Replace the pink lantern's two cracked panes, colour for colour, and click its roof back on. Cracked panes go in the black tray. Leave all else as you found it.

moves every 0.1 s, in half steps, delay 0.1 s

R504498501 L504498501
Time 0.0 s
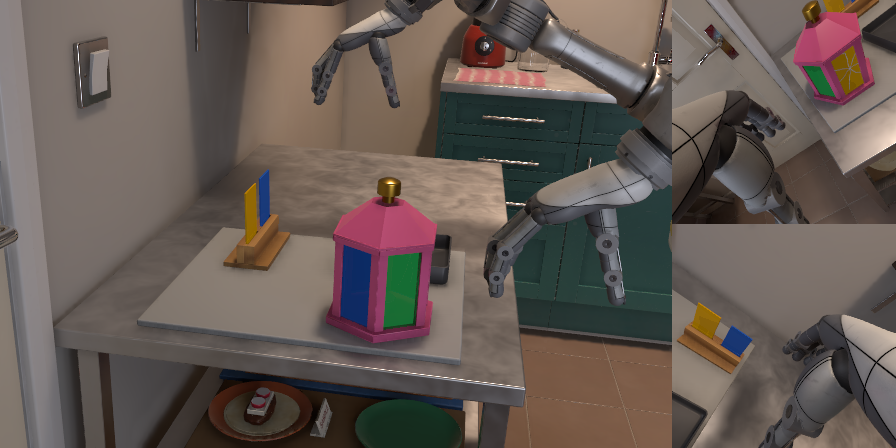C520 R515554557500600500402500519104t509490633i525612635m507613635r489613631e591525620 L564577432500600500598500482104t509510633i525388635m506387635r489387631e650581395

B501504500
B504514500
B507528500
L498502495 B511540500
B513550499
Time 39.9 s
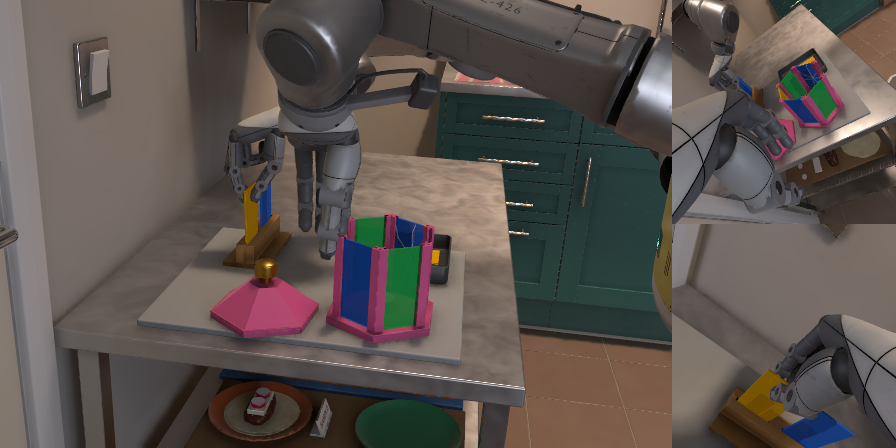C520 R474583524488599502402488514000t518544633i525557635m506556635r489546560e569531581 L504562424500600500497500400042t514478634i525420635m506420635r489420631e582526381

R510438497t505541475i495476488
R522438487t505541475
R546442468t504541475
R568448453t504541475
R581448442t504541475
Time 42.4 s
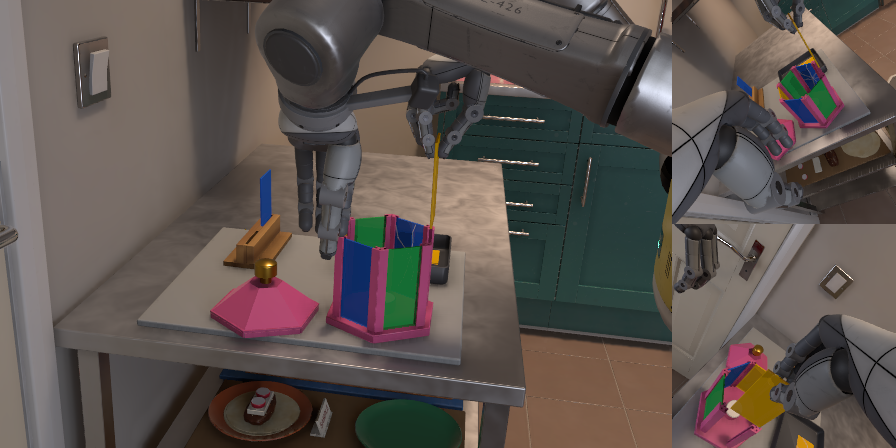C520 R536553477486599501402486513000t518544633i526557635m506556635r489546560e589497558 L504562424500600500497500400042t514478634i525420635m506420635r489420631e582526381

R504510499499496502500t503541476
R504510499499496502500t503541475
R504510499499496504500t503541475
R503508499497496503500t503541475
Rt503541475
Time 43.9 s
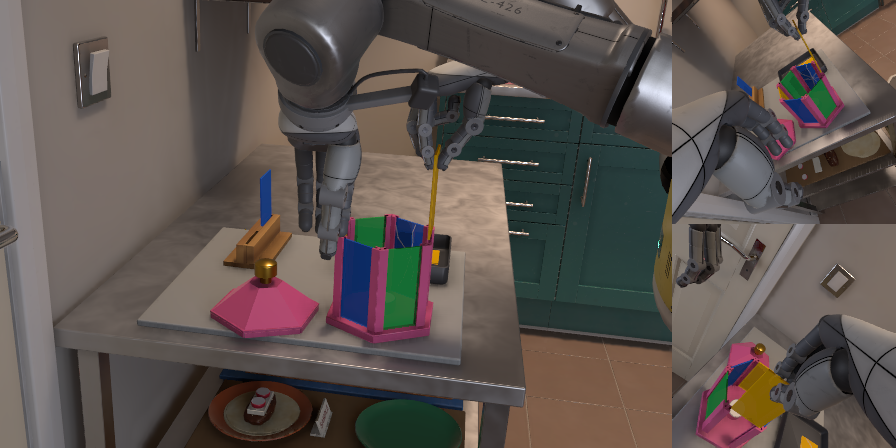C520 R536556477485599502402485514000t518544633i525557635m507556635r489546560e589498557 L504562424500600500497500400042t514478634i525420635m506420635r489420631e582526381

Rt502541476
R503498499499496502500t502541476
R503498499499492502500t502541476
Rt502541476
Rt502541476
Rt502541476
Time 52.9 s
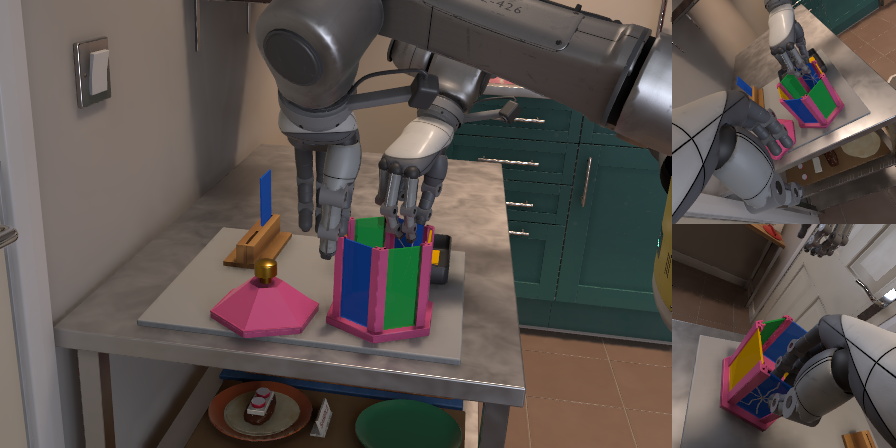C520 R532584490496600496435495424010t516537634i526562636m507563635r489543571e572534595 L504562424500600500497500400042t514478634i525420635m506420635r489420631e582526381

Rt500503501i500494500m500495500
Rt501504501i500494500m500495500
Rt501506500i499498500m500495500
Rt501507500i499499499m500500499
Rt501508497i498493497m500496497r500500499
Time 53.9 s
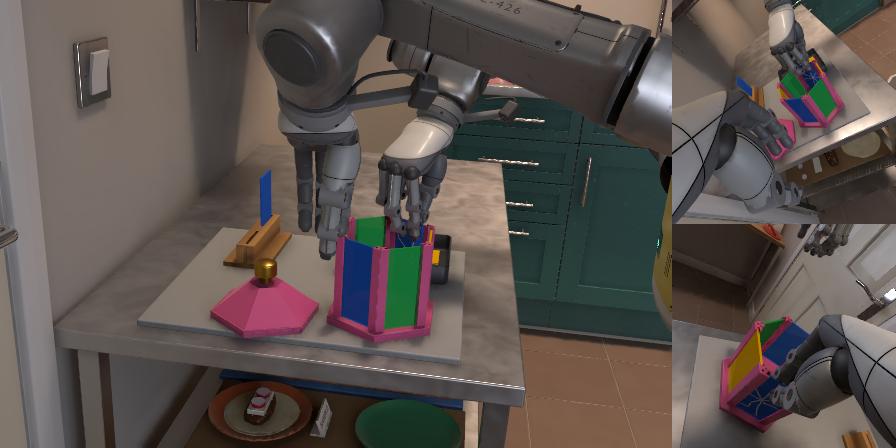C520 R532584490496600496435495424000t517542634i525555636m508555634r489543568e572534595 L504562424500600500497500400042t514478634i525420635m506420635r489420631e582526381

R502476501t503528487r500500497
R502452501t503528487r500501497e507478494
R504432501500500500500t503528487r500501497
R504422501t503528487r500501497
R502422501t503528487
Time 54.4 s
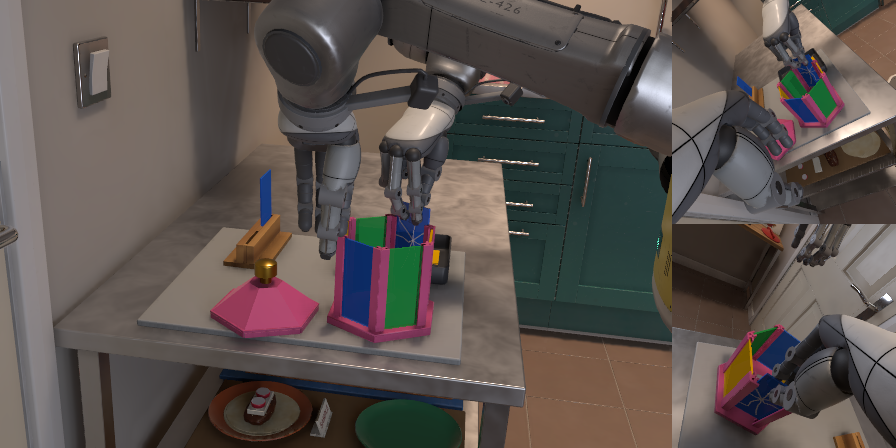C520 R532574490497600496435495424000t517542634i527555636m507556635r489544563e574528594 L504562424500600500497500400042t514478634i525420635m506420635r489420631e582526381

R502422501t503528487r500501498
R503422503t503528487
R502424507501502498500t503528487r500502499
R496450528503510491500t503528487
R491478548507518481500t503528487m499490494
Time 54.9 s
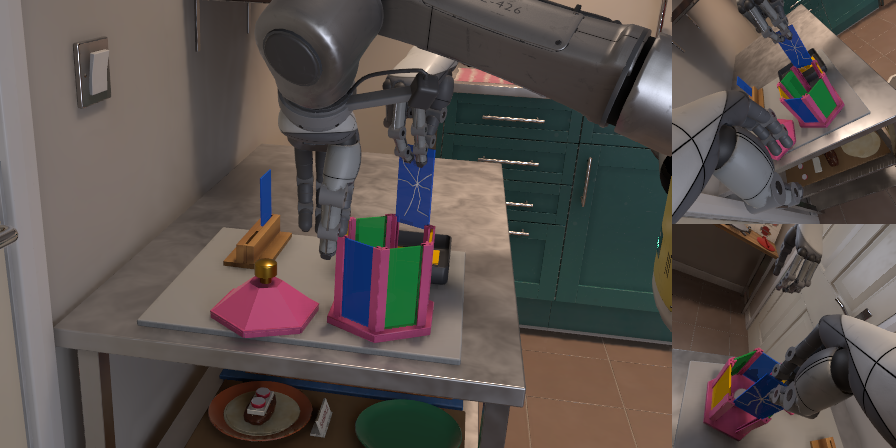C520 R532555491498600496434496425000t517542634i527555636m507556635r489546561e577521593 L504562424500600500497500400042t514478634i525420635m506420635r489420631e582526381

R488502557508524477500t503528488
R488514555509526476500t503528487
R490522543510526474500t503528487
R493528530510526474500t503528487
R494534523510526474500t503528487
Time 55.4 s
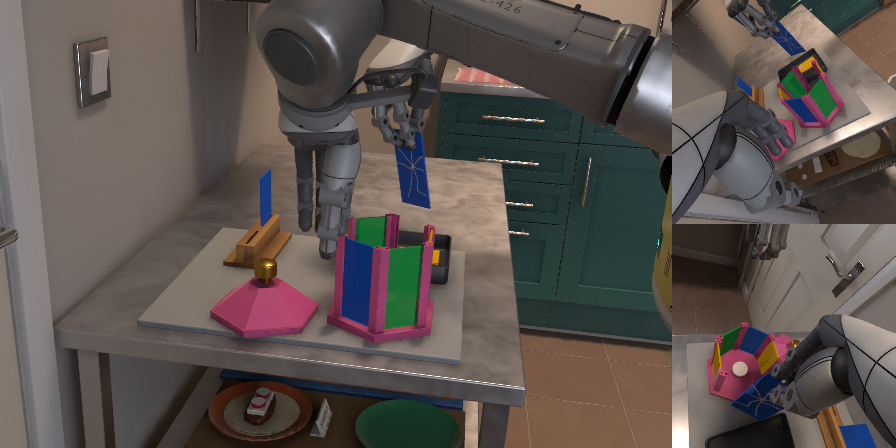C520 R529557504519598502421516441000t517542634i527555636m506556634r489546560e577521593 L504562424500600500497500400042t514478634i525420635m506420635r489420631e582526381

R494536521511526476500t503528487m499489495e490504479
R494538523511526476500t502528487e490506479
R494536521509526476500t502528487
R494538521510526474500t502528487
R494538521510526474500t502528487
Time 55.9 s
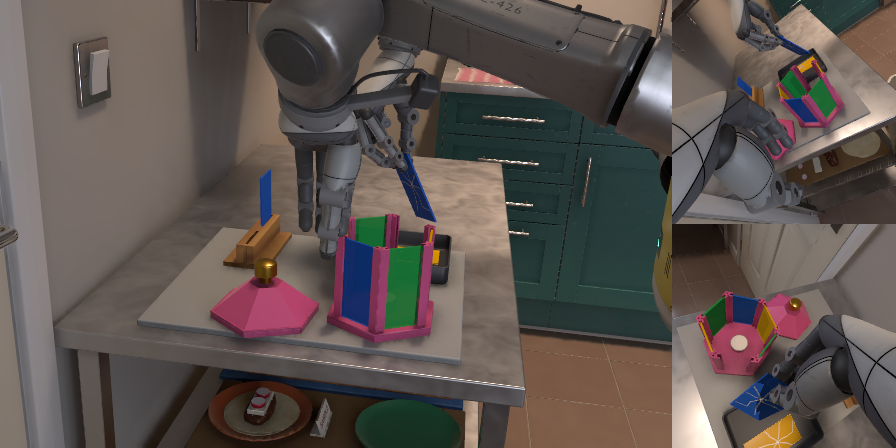C520 R528566508539592503416537461000t517542634i527555636m506556635r489546560e575523590 L504562424500600500497500400042t514478634i525420635m506420635r489420631e582526381

R496540522509526476500t502528487
R495538524509526476500t502528487
R495538524509526476500t502528487
R496540522510526474500t502528487
R495540524510524474500t502528487
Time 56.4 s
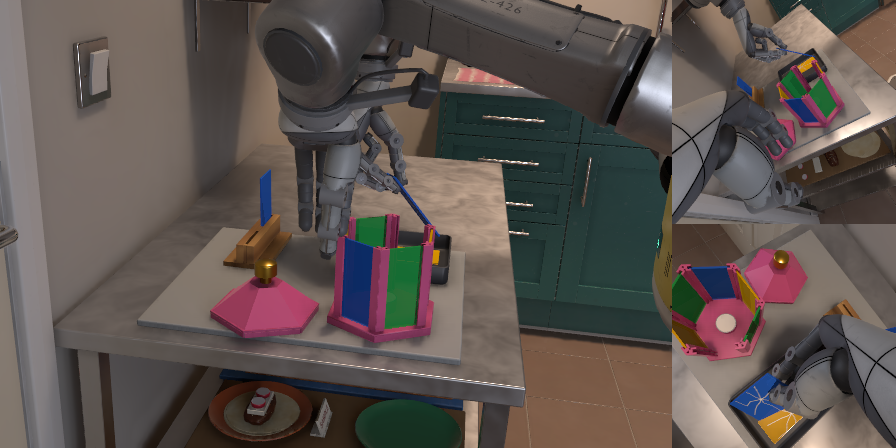C520 R527576514560580498421559484000t517542634i527555636m506556635r489546560e572529587 L504562424500600500497500400042t514478634i525420635m506420635r489420631e582526381

R496540522509524476500t502528487
R496538522510524478500t502528487
R496534522510522478500t502528487m500490494
R498526516507518481500t502528487
R500520513505514487500t502528487
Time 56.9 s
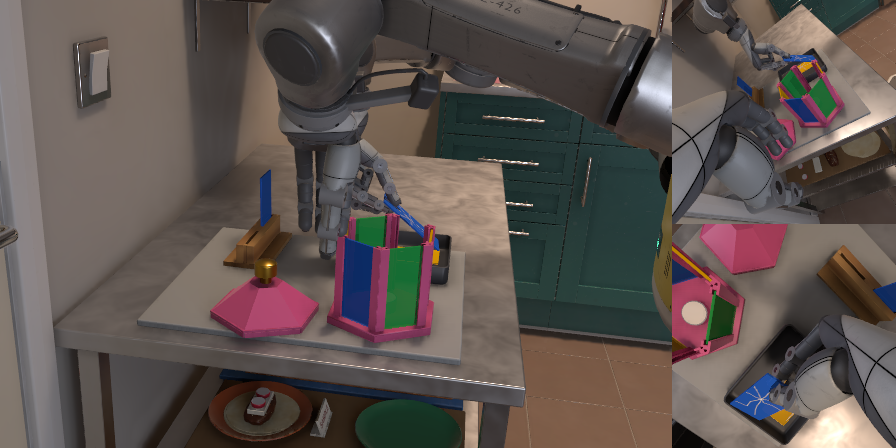C520 R526586519575566489434575506000t517542634i527555636m506556635r489546560e568536584 L504562424500600500497500400042t514478634i525420635m506420635r489420631e582526381

Rt502528487
Rt502528487
R504498501t502528487
Rt502528487
Rt502528487
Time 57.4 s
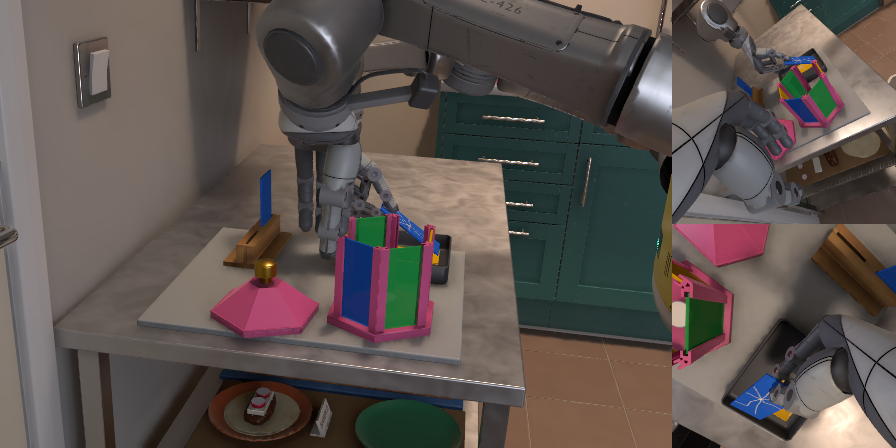C520 R526588520578562486439579511000t517542634i527555636m508557635r489546560e567539584 L504562424500600500497500400042t514478634i525420635m506420635r489420631e582526381

Rt502528487
R504500501t502528487
R504506501t502528487m498490495
R504512501t502528487
R502514501t502528487
R502512501t502528487
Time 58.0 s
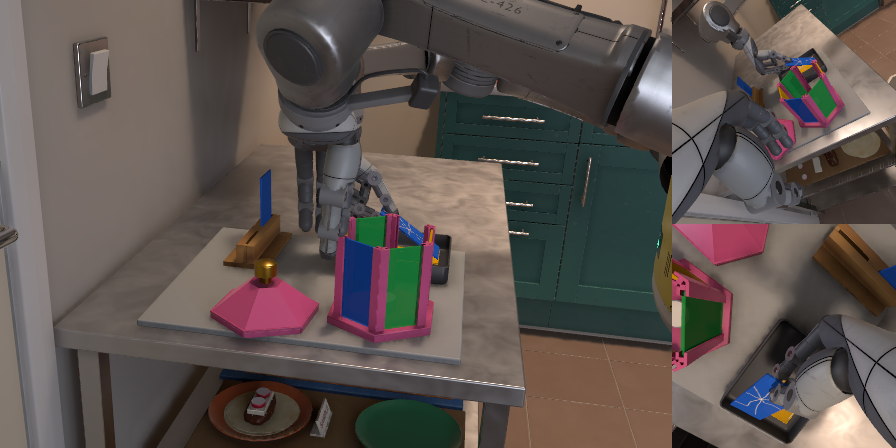C520 R526591520578562486439579511000t517542634i527555636m506557635r489546560e567540584 L504562424500600500497500400042t514478634i525420635m506420635r489420631e582526381

R502512501t502528487
R504512501t502528487
R504512501t502528487
R502512501t502528487
R502512501t502528487i495485493
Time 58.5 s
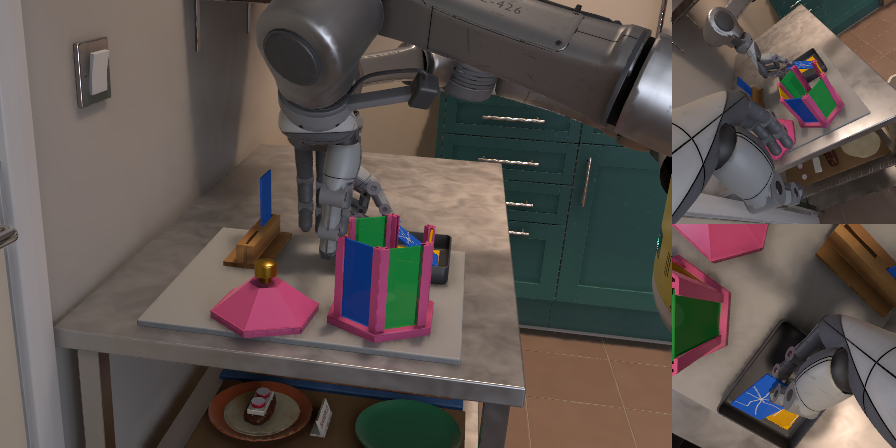C520 R526594520577562486439579511000t517542634i527555636m506557635r489546560e567542584 L504562424500600500497500400042t514478634i525420635m506420635r489420631e582526381

R504510501t501515495i497492497m500495498
Rt500501500i499500500m500499500
Rt500499500i498502501m500500499
Rm500501499
Rt500500499i500501499
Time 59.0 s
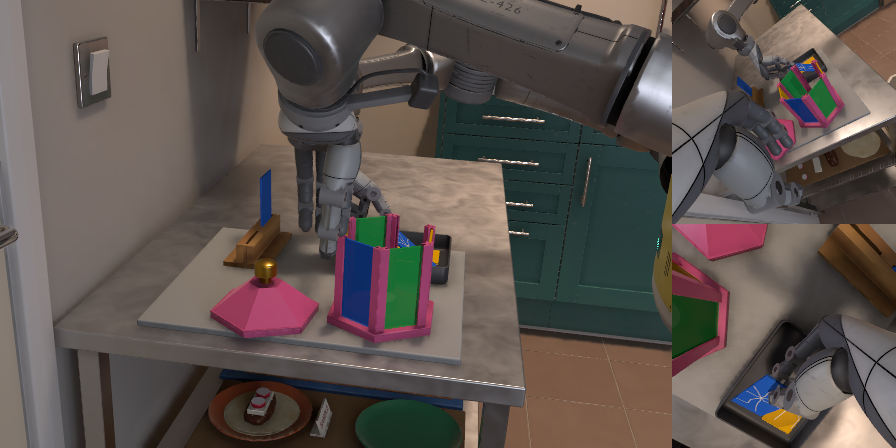C520 R526596520578562486439579511001t517540635i527557637m506558635r489546560e566543584 L504562424500600500497500400042t514478634i525420635m506420635r489420631e582526381

Ri500501499m500502500
Rt499496499i500507499m500505500
Rt499492500i500514499m500508501r500498505
Ri499512499m500508501r500499506
Rt499497500i499506500r500499506
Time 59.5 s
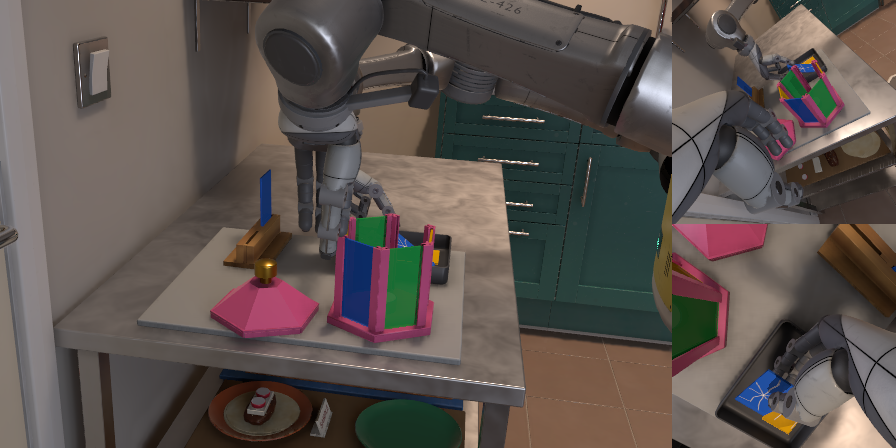C520 R526596520578562486439579511018t516533634i527568635m506566635r489545564e566543584 L504562424500600500497500400042t514478634i525420635m506420635r489420631e582526381

Ri499500501r500499506
Rt500501500
Rr500499504
hold
hold
R485494505
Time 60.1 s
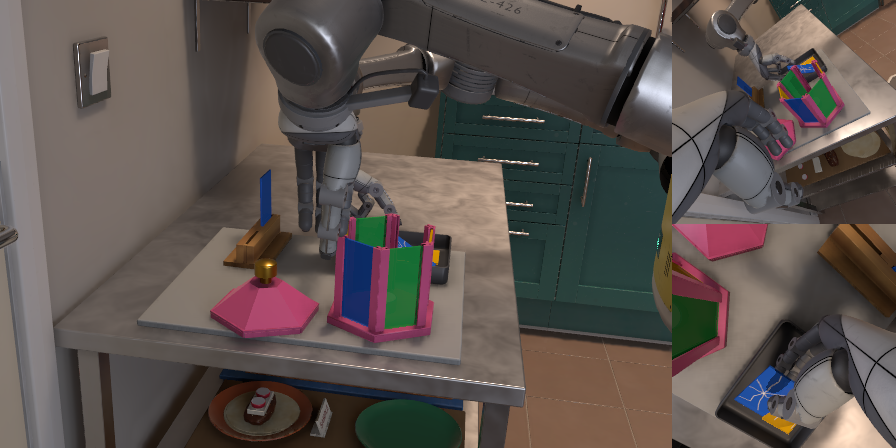C520 R526596520578562486439579511019t516533634i526568636m506568636r489544571e566543584 L504562424500600500497500400042t514478634i525420635m506420635r489420631e582526381

R469486510501500504500
R460470515503500516500
R461456520504500525500
R459448525505500534500
R457452529506498536500e517450506
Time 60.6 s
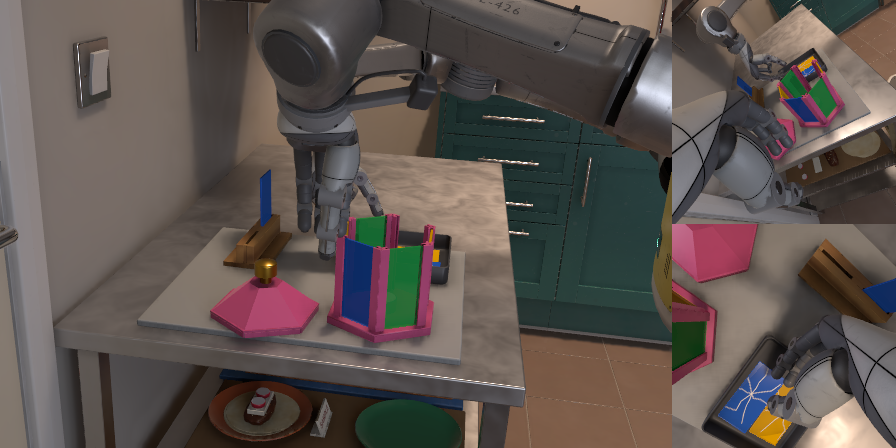C520 R517590523570570487431571512019t516533634i526568636m506568636r489544571e568537583 L504562424500600500497500400042t514478634i525420635m506420635r489420631e582526381

R456460528505498538500e517454511
R459470525505498538500e515466516
R458478527507500539500
R458480527507500539500
R458482527505498538500
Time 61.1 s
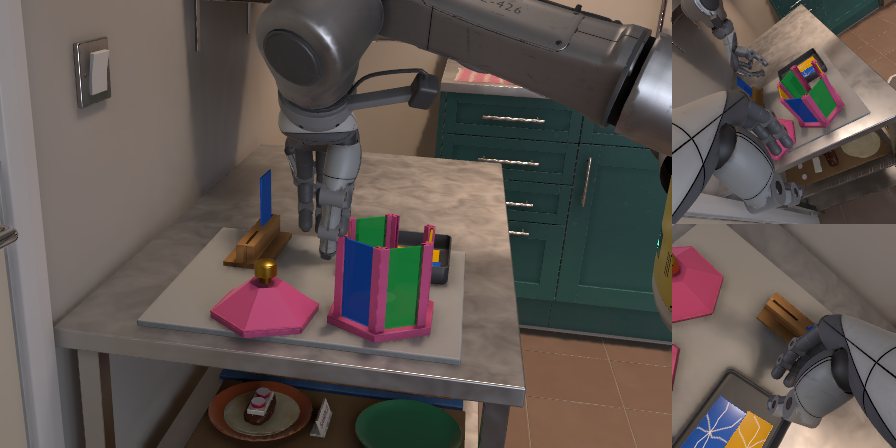C520 R504582530543590493411543515018t516533634i526568636m506568636r489544571e572527588 L504562424500600500497500400042t514478634i525420635m506420635r489420631e582526381

R458480527505498538500
R458482527505498538500
R456482527505500540500
R458484527505500538500
R458484527505498538500
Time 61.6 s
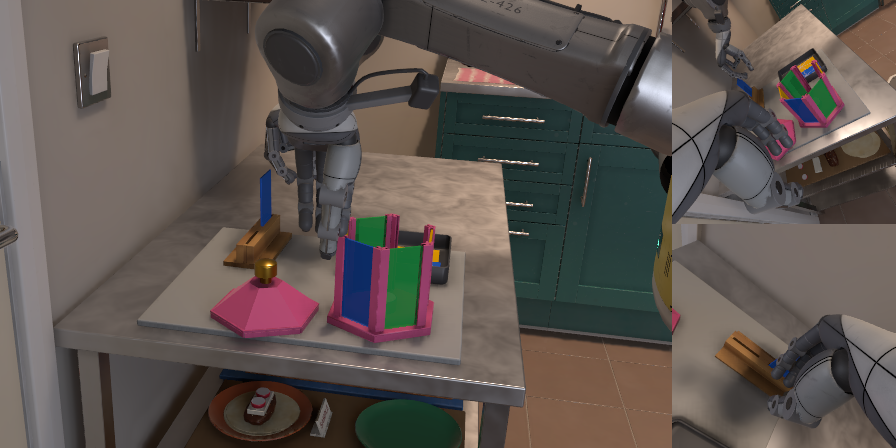C520 R490578537511599498402511515018t516533634i526568636m506568636r489544571e577522594 L504562424500600500497500400042t514478634i525420635m506420635r489420631e582526381

R461484526506498536500
R463486525507500534500
R472488519505500527500
R480492514503498520500
R491494507
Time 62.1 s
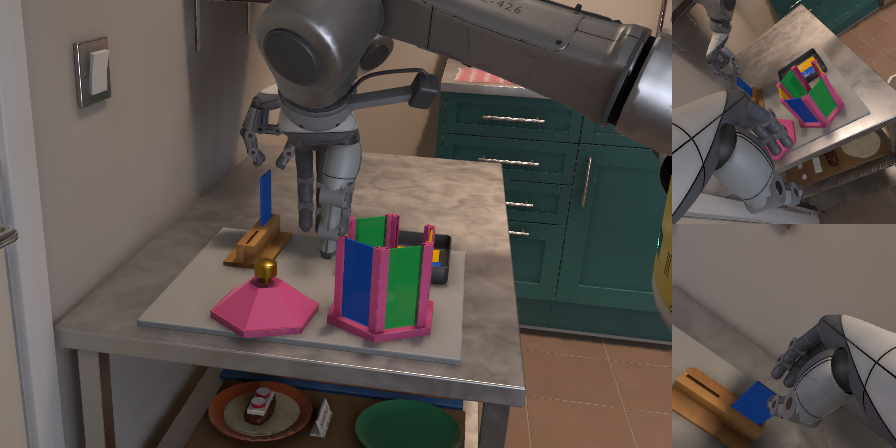C520 R479575543483598503402483514018t516533634i526568636m506568636r489544571e579520596 L504562424500600500497500400042t514478634i525420635m506420635r489420631e582526381

hold
hold
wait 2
R506520502499504502500
R508540503499506502500
R506550502
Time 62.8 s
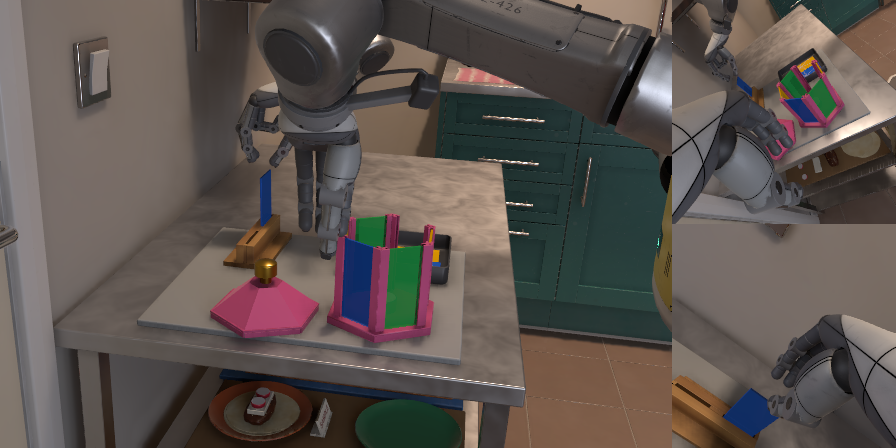C520 R479578544479598503403479515018t516533634i526568636m506568636r489544571e579520596 L504562424500600500497500400042t514478634i525420635m506420635r489420631e582526381

R504542501500502500500
R504526501
R504508501
hold
Rt500501500i500497500m500498500
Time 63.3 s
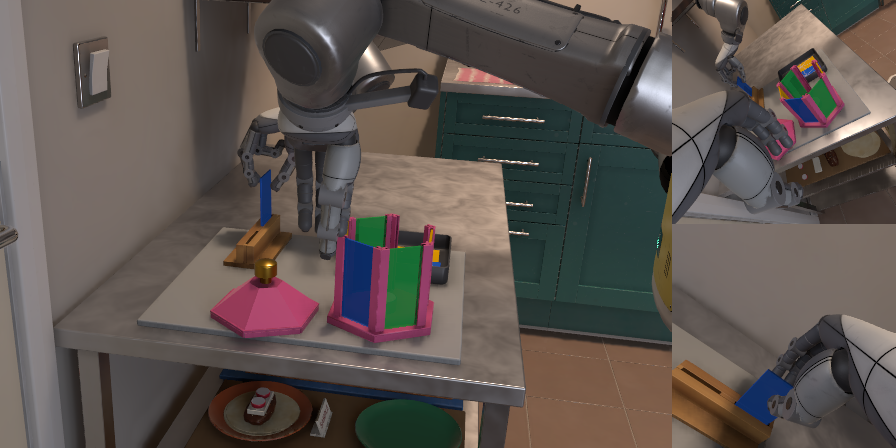C520 R479585544479598503404479516018t516533634i526568636m506568636r489544571e578522596 L504562424500600500497500400042t514478634i525420635m506420635r489420631e582526381

Rt501504501i500494500m500495500
Ri500494500m500495500
Rt501505500i500493500m500494500
Rt501506500i500493500m500494500
Rt501506500i500493500m500494500
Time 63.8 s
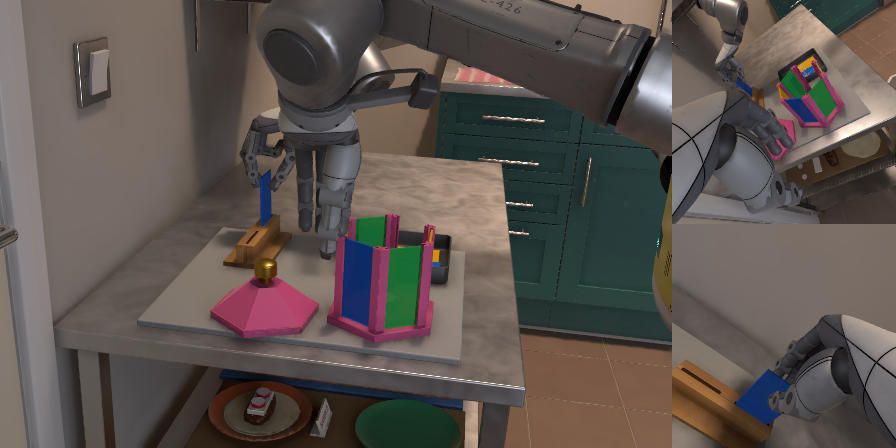C520 R479585544479598503404479516007t516538635i526561636m506562636r489544571e578522596 L504562424500600500497500400042t514478634i525420635m506420635r489420631e582526381

Rt501505500m500494500
Rt501509497i498494498m500496498
Rt503527488i496485493m499489493r500500497
Rt506542476i494478489m498482488
Rt507545472i493476487m498480487r500500497
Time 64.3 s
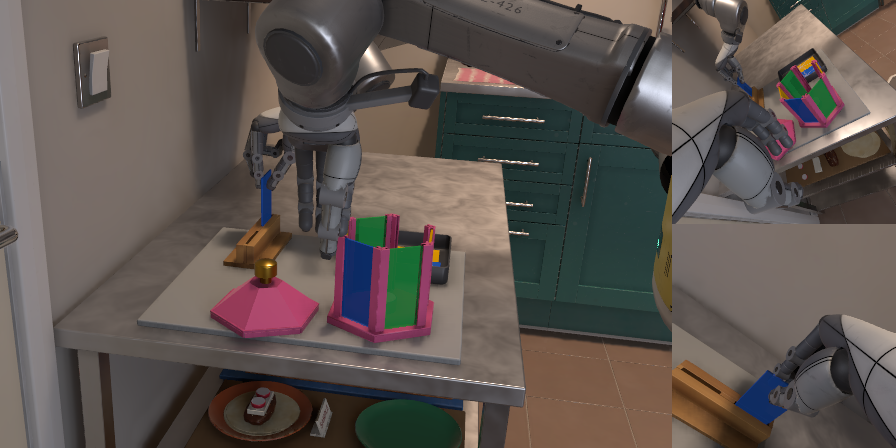C520 R479585544480598503404479516000t517543634i527556636m506556635r489544570e578522596 L504562424500600500497500400042t514478634i525420635m506420635r489420631e582526381

Rt506545473i492475487m498479487r500500497
Rt506544473r500500497
Rt506543473r500500497
Rt506544473r500501497
R504494501t506543473r500501497
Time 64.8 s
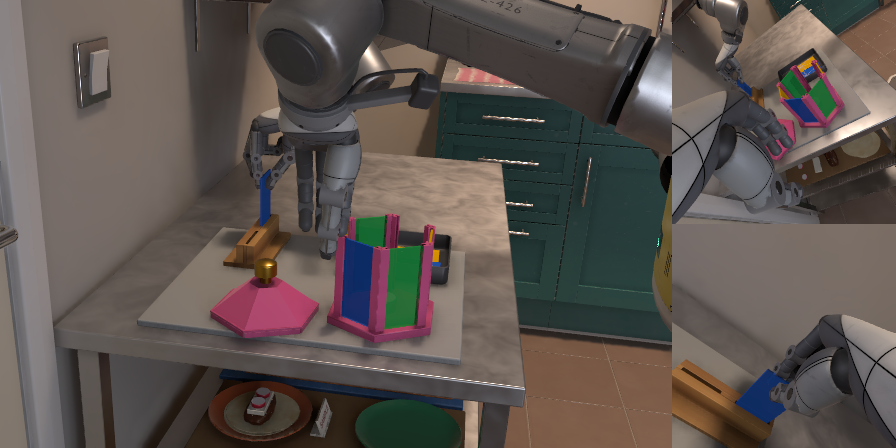C520 R479585544479598503404479516000t517544634i526556636m507556635r489544565e578522596 L504562424500600500497500400042t514478634i525420635m506420635r489420631e582526381

R504476501t506543473r500501497
R504456501t506543473r500501497
R504442499t506543473
R511440493500496500500t506543473i492474486r500501498e509478493
R531448473500484500500t506543473r500501499
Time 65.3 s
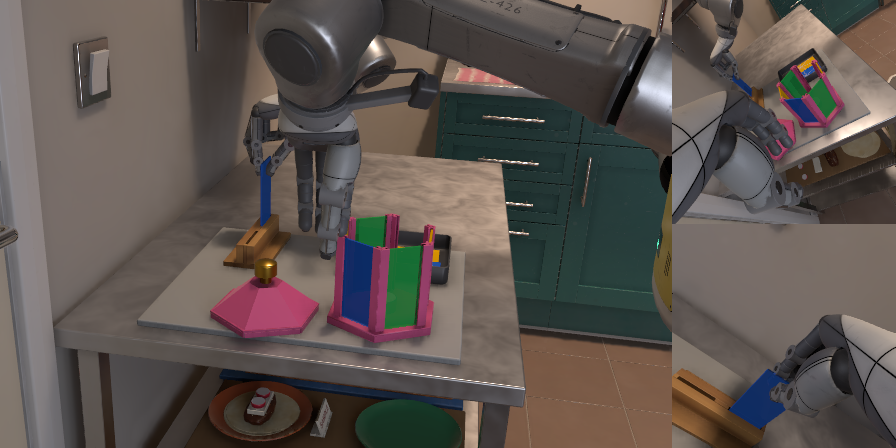C520 R479577544479598503404479516000t518544634i526557636m507556635r489546561e580518596 L504562424500600500497500400042t514478634i525420635m506420635r489420631e582526381

R551456453500474500500t506543473
R567460439500466500500t506543473
R571458434498462499500t506543473
R573458433498462499500t506543473
R572458433498462499500t506543474
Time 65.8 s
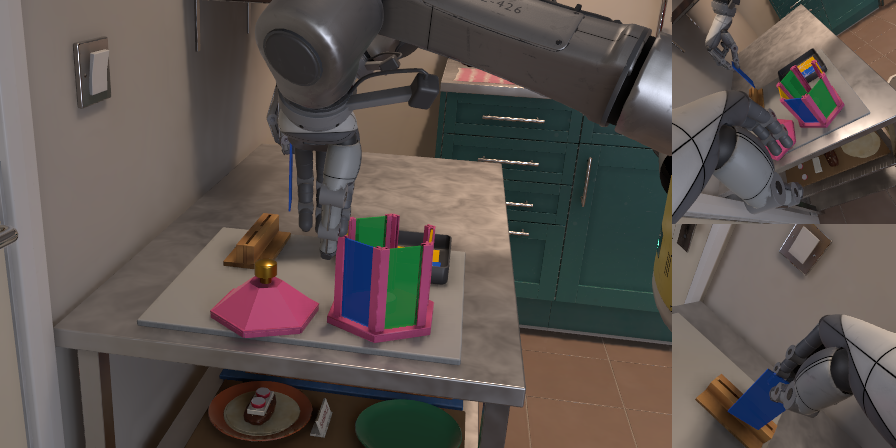C520 R493566530479598498403479490000t518544634i526557636m507556635r489546560e585513601 L504562424500600500497500400042t514478634i525420635m506420635r489420631e582526381

R572458431500462500500t506543474
R574458431498462499500t506543474
R575460429498462499500t506543474
R572462431498462499500t505543474e499500497
R568470436498462499500t505543474e495506496
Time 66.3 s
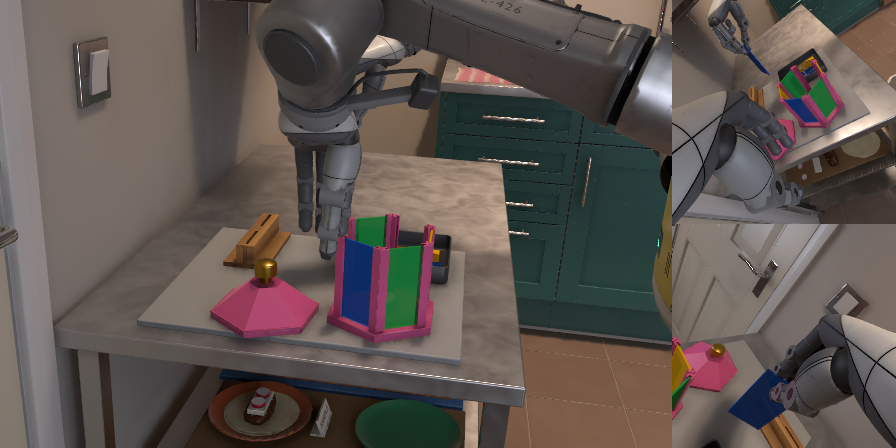C520 R511555511480598491411479459000t518544634i526557636m507556635r489546560e587511602 L504562424500600500497500400042t514478634i525420635m506420635r489420631e582526381

R564478441498460499500t505543474e488516498
R559486445498460499500t505543474
R556490446498462499500t505543474
R553494449498466499500t505543474
R548494456498470499500t505543474
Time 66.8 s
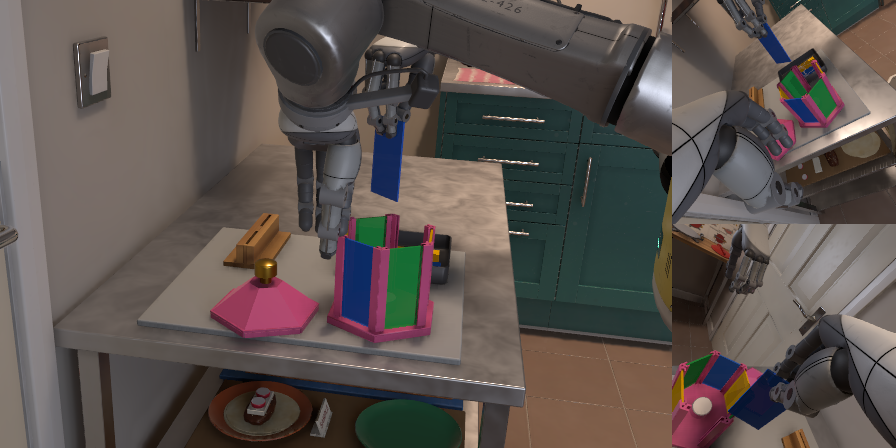C520 R526551496484598485430478432000t518544634i526557636m507556635r489546560e584515601 L504562424500600500497500400042t514478634i525420635m506420635r489420631e582526381

R534500472498478499500t505543474
R521506484500486500500t505543474
Rt505543474
R504502499t505543474
R504500501498500499500t505543474
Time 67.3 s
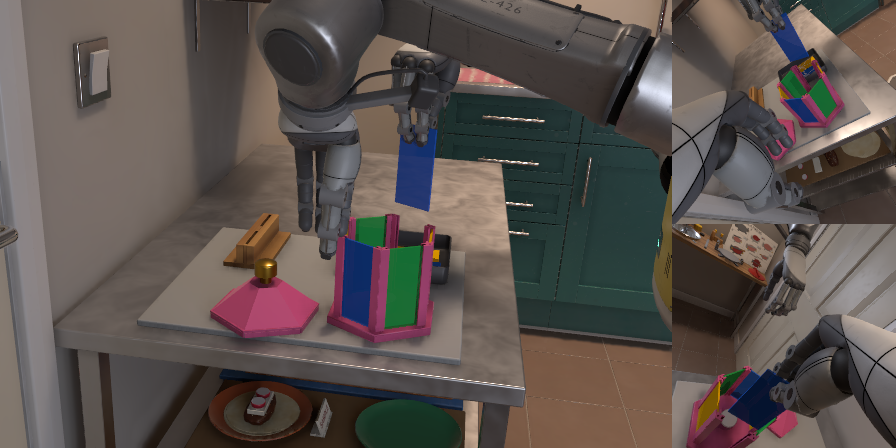C520 R532552490486598483440478423000t518544634i526557636m507556635r489546560e582518600 L504562424500600500497500400042t514478634i525420635m506420635r489420631e582526381

Rt505543474
Rt505543474
R501502503t505543474
R503508503500502500500t505543474
R503512503t505543474
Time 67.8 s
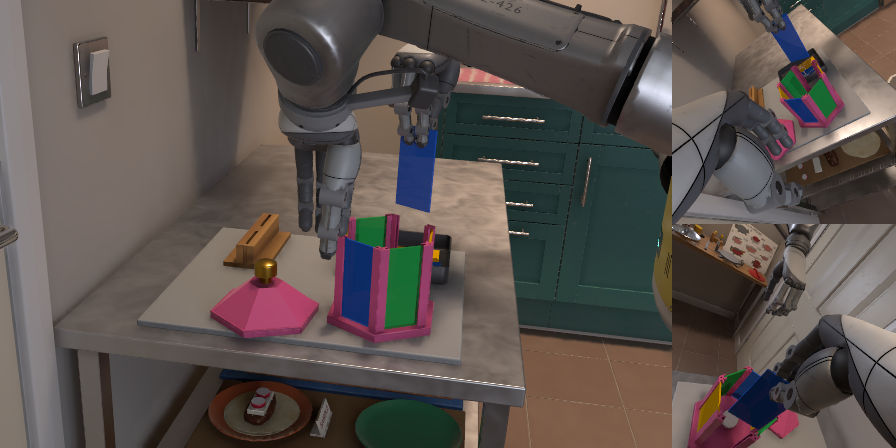C520 R532552490487598482440478423000t518544634i526557636m507556635r489546560e582518600 L504562424500600500497500400042t514478634i525420635m506420635r489420631e582526381

R504510501500502500500t505543474
R504510501t505543474
R504510501501502498500t505543474
Rt505543474
Rt505543474
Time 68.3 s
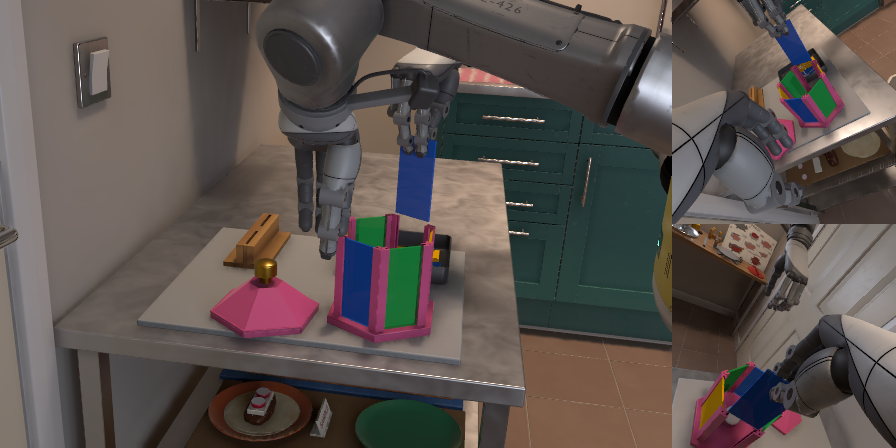C520 R532556490488598483438479424000t518544634i526557636m507556635r489546560e581519600 L504562424500600500497500400042t514478634i525420635m506420635r489420631e582526381

Rt505543474
Rt505543474
Rt505543474
R503500503t505543474
R503504503t505543474
R503506503t505543474
R504508501t505543474
R504510501t505543474
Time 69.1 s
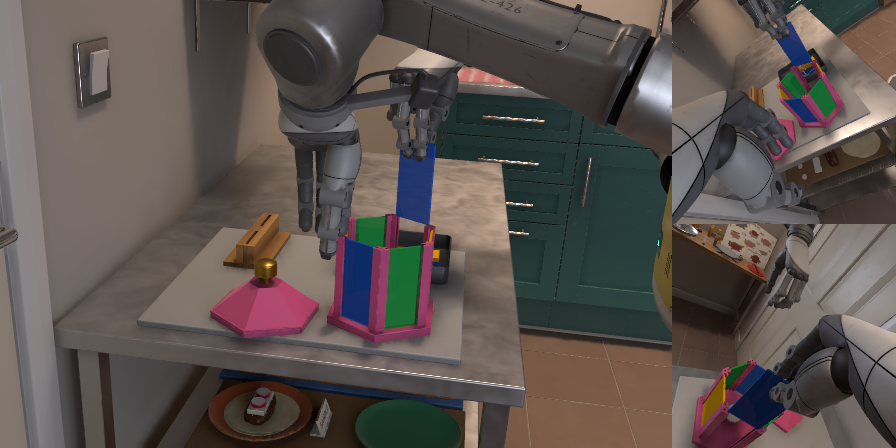C520 R532557491488598483438479424000t518544634i526557636m507556635r489546560e581519601 L504562424500600500497500400042t514478634i525420635m506420635r489420631e582526381

R502510501t504542474
Rt504542474
Rt504542474
Rt504543474
Rt504542474
R504500501t504542474 L502500505
R504508501t504542474 L494508523500496500500
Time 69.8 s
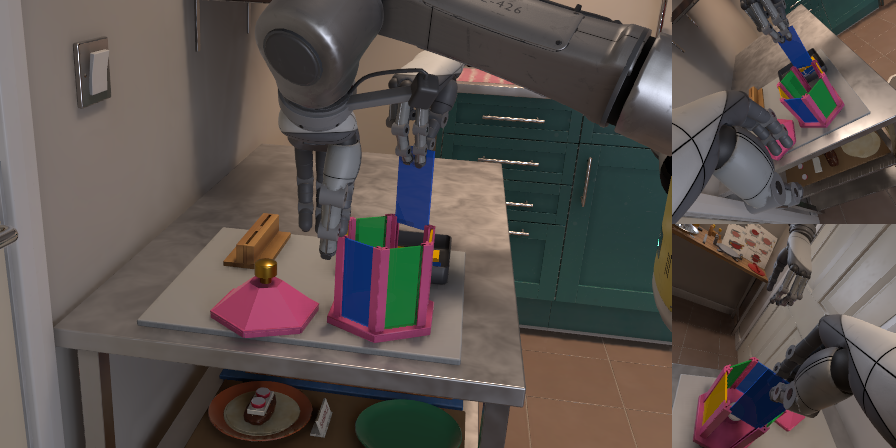C520 R532559490488598483438479424000t518544634i526556636m507556635r489546560e581520601 L504562424500600500497500400042t514478634i525420635m506420635r489420631e582526381

R503518503t504542474 L485518546500492500500
R503522503t504542474 L478530573500488500500
R503522503t504542474e496504499 L471540590500486500500
R504520501501498503500t504542474 L469544597500484500500
R504520501t504542474 L468544599501484503500
